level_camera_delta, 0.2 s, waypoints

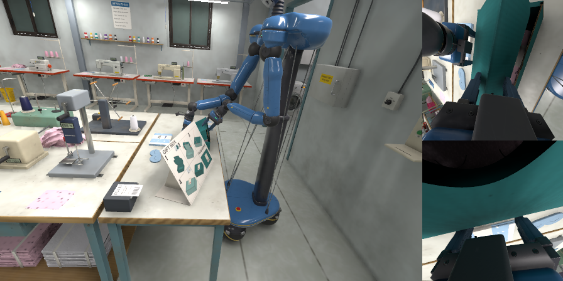R -173 620 1339, -30 94 -15, 9 -13 -99, 94. L 4 532 1305, -60 80 8, 80 60 4, 50. Base. Camera 1487, 3 44 90, 100 -7 0

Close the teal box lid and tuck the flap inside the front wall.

R500500500500500500500 L499514500500500506499 B500500500
